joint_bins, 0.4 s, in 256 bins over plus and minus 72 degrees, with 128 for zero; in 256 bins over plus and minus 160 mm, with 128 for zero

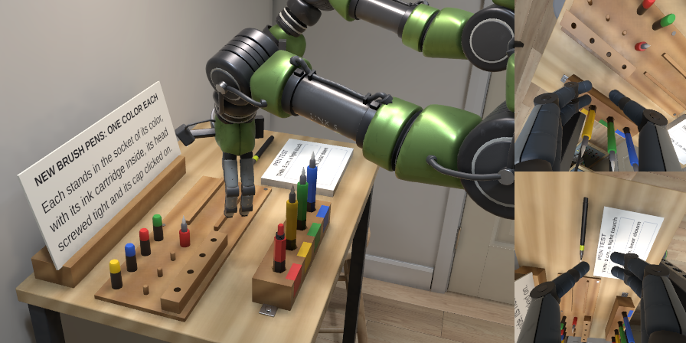R joints 19 2 99 23 -68 144, 526 -332 138, 0 0 -100, -97 -25 0, 30, tips 0 -24 145, 12 23 147, -12 23 146. L joints -18 0 99 23 -71 137, 478 59 121, -2 7 -100, 52 -85 -7, 24, tips 0 21 146, 12 -20 147, -12 -20 147. Torso joints 822. Base. Camera 193 777 585, 29 -83 -47, -94 -33 1

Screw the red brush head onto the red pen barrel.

128 128 128 128 128 128 61 128 128 128 128 128 128 128 128 128 130 149 93 133 142 125 49 128 128 128 128 128 128 128 128 128 128 128 128 128
